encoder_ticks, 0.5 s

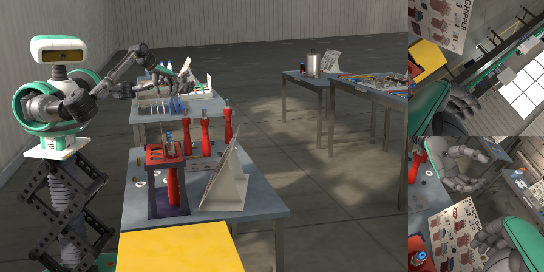R joints 99 32 -63 95 84 -81 15, 506 -13 492, 4 3 -100, 67 74 5, 38, tips 15 20 125, 21 73 126, 4 73 126, -12 74 122, -28 76 109. L joints 54 67 -39 110 -60 24 -44, 574 165 529, 49 -67 56, -42 38 82, 38, tips 15 -20 124, 21 -73 125, 3 -73 126, -13 -74 122, -28 -75 110. Torso joints 287. Base. Camera 977 -1678 799, -18 94 -28, 98 17 -5
3169,2410,1337,3128,3009,1126,2222,38,15,20,125,21,73,126,4,73,126,-12,74,122,-28,76,109,2659,2812,1599,3302,1361,2322,1549,38,15,-20,124,21,-73,125,3,-73,126,-13,-74,122,-28,-75,110,287,0,0,2048

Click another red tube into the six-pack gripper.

3168,2410,1336,3127,3008,1127,2222,38,15,20,125,21,73,126,4,73,126,-12,74,122,-28,76,109,2643,2834,1569,3202,1781,1859,1983,38,15,-21,124,22,-73,125,3,-73,126,-13,-74,122,-27,-76,110,288,0,0,2048
